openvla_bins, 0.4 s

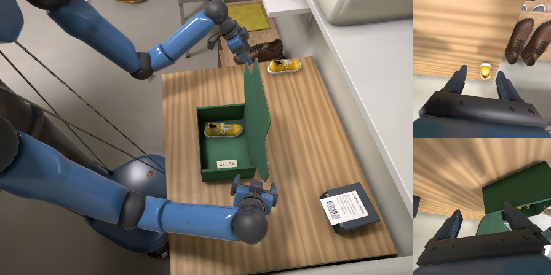R 144 140 781, 22 -23 95, -96 -22 17, 94. L 159 -321 1018, 57 40 72, 2 -88 48, 66. Base. Camera 868, -4 -48 -88

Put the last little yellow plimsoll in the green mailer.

129 128 128 129 128 128 254 194 122 147 128 129 131 180 128 128 128
